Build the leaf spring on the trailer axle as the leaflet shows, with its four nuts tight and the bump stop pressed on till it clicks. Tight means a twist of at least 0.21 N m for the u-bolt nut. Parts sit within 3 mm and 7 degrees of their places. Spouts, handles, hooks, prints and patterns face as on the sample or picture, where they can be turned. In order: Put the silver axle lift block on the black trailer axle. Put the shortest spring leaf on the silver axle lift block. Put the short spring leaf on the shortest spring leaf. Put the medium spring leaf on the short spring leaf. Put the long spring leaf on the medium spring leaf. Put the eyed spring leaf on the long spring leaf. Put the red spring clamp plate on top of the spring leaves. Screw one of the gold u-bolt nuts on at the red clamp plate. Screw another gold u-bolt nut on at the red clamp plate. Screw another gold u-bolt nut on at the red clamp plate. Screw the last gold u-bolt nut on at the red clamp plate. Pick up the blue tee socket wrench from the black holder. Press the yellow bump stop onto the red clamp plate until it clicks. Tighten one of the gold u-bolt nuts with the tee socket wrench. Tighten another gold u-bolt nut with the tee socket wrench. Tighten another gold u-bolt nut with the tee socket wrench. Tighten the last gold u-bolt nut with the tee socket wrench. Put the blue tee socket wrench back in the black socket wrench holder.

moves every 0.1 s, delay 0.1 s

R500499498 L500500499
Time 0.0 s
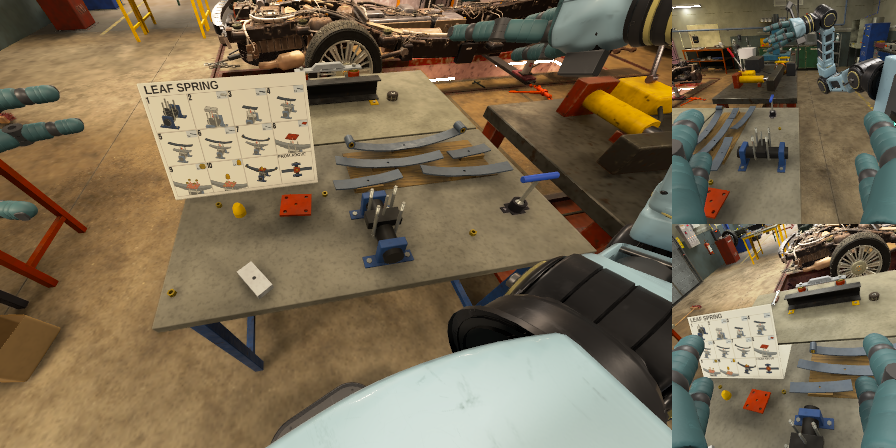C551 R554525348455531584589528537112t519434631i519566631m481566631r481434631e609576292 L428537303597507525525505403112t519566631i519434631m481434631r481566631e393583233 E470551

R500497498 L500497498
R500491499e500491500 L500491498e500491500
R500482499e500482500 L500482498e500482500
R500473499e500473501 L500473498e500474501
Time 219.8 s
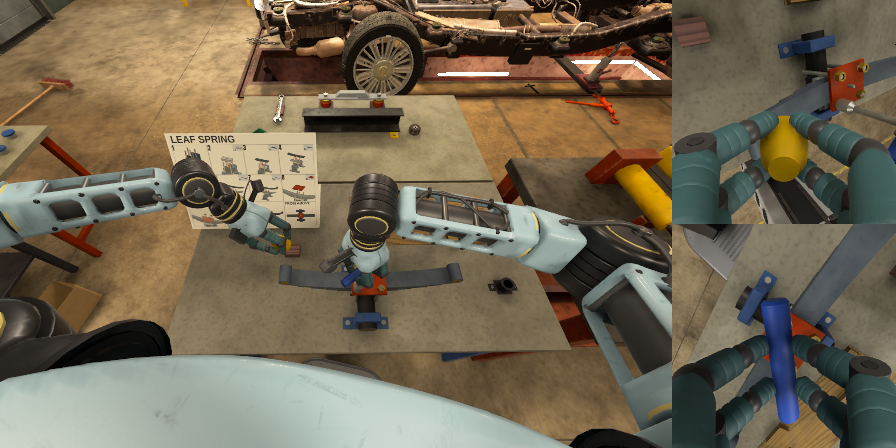C557 R515627302500600500453500588012t518483631i519511630m481515631r481487630e589576282 L471628318547588496586453480007t518511630i519488629m481489630r481511629e384558279 E512557

R502499499501571500500e497513495 Li503536474m503536474r503465474
R502499499501571500500 Li503536474m503536474r503465474
R501499499501571500500 Lt498477487i503536474m503536474r503465474
R502499498501571500500e498508497 Li503536474m503536474r503465474
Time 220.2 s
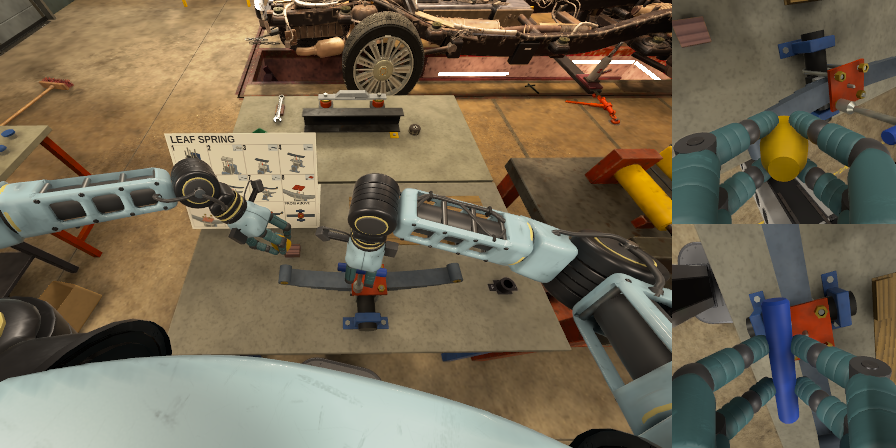C557 R516627302500600500533500594012t518483631i519511630m481515631r481487630e588581280 L471628318547588496586453480006t519511630i519488630m481489630r481511629e384558279 E512557

R502499498501571500500e500504498 Li503536474m503536474r503465474
R502499498501570500500 Li503536474m503536474r503465474
R501495498501553500500 Li503536474m503536474r503465474
R501489498501527500500 Li503536474m503536474r503465474
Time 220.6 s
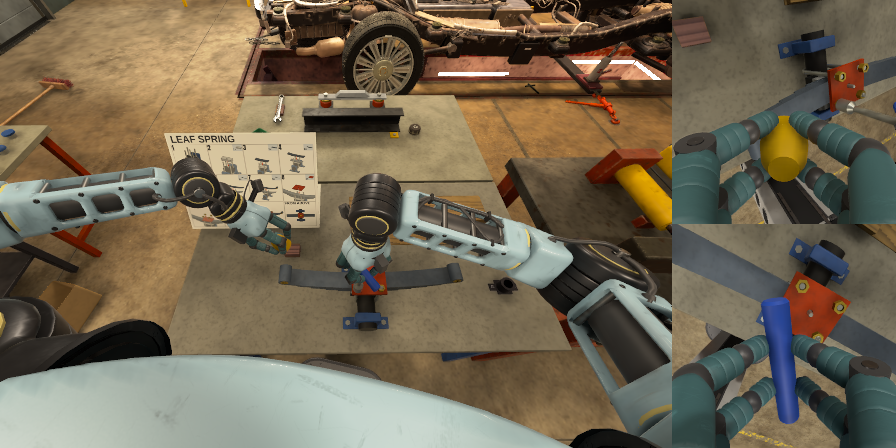C557 R516627302500600500592500539012t518483631i519511630m481515631r481487630e588584278 L471628318547588496586453480006t519511630i519488630m481489630r481511629e384558279 E512557

R500488498500492500500 Li503536474m503536474r503465474
R501491498500461500500e503486507 Li503536474m503536474r503465474
R501496498500441500500e505482508 Li503536474m503536474r503465474
R501498499500433500500e505481508 Li503536474m503536474r503465474
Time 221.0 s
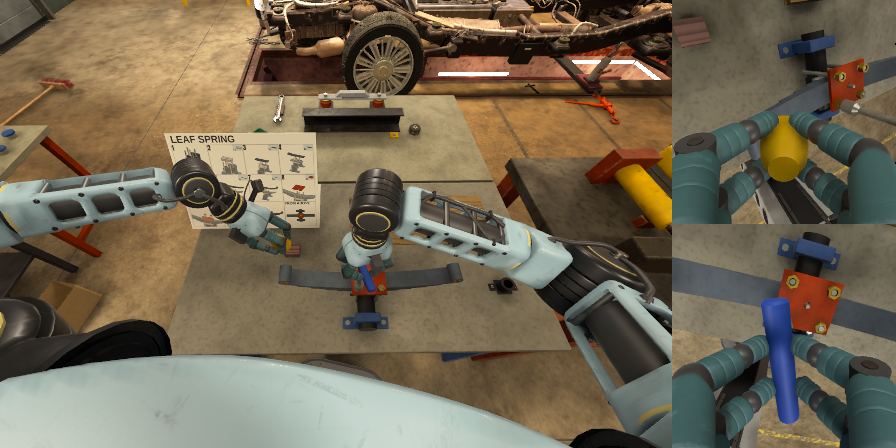C557 R516624302500600500594500533012t518483631i519511630m481515631r481487630e587583279 L471628318547588496586453480006t519511630i519488630m481489630r481511629e384558279 E512557

R501498499499430499500 Li503536474m503536474r503465474
R501498499499429499500 Li503536474m503536474r503465474
R501498499499429500500 Li503536474m503536474r503465474
R501499498499429500500 Li503536474m503536474r503465474
